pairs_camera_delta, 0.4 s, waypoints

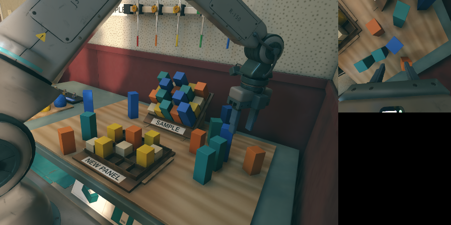R 210 43 599, -9 90 43, 90 -11 42, 54. Base. Camera 408, 7 -92 -38

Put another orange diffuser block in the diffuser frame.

position x=+50 y=+41 z=+6 rotation rx=-3.5 ry=+5.1 rz=+0.4 | base forward=+0 left=+0 turn_left=+0.0
